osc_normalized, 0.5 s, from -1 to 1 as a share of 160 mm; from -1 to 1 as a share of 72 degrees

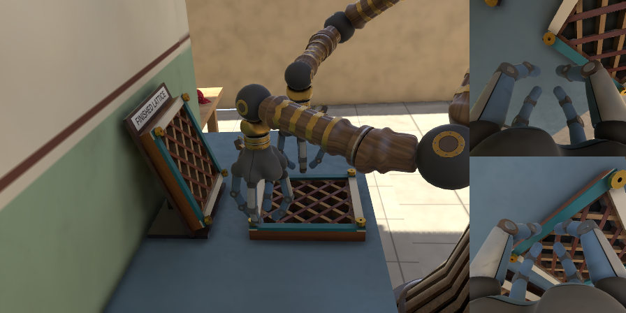R 544 -57 85, -1 -1 -100, -6 100 -1, 39, tips 0 -29 179, 30 1 179, 0 30 179, -29 0 179. L 639 280 121, 0 0 -100, -22 -97 0, 46, tips 0 34 179, 31 0 179, 0 -31 179, -31 0 179. Base. Camera 527 1216 713, 16 -89 -42, -99 -13 -9

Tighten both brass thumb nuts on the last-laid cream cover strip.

[0.336, -0.005, -0.001, 0.005, -0.001, 0.680, 0.59, 0.000, 0.000, 0.000, 0.000, 0.000, 0.000, 0.000, 0.000, 0.000, 0.000, 0.000, 0.000, 0.169, -0.302, -0.116, 0.001, 0.003, 0.259, 0.69, 0.000, -0.043, -0.006, -0.027, 0.000, -0.012, 0.000, 0.029, -0.012, 0.036, 0.000, -0.015, 0.000, 0.000, 0.000]
